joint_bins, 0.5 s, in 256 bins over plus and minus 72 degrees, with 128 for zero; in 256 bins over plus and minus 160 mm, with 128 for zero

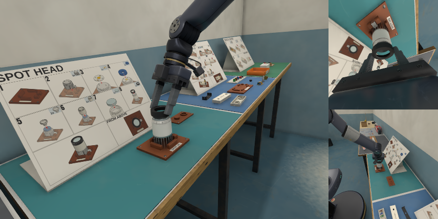R joints -11 46 82 36 47 -93, 556 198 122, 9 46 -89, -99 17 -1, 58. Torso joints 502. Base. Camera 188 565 308, 65 -67 -35, -74 -67 -8

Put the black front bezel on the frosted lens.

128 130 128 129 126 127 112 128 128 128 128
